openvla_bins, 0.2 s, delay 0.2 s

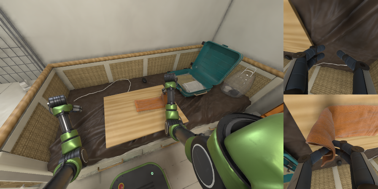R 229 -19 903, -20 48 85, -95 11 -29, 2, tips 0 -8 142, 12 11 144, -12 11 144. L -525 133 776, 17 34 92, -97 21 11, 30, tips 0 24 145, 12 -23 146, -12 -23 146. Base. Head -18 46. Camera 793, 0 -69 -72

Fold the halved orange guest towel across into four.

110 130 124 126 141 120 0 128 128 128 128 128 128 128 128 128 128 128 128 128 128 128 61 128 128 128 128 128 128 128 128 128 128 128 128 128 128
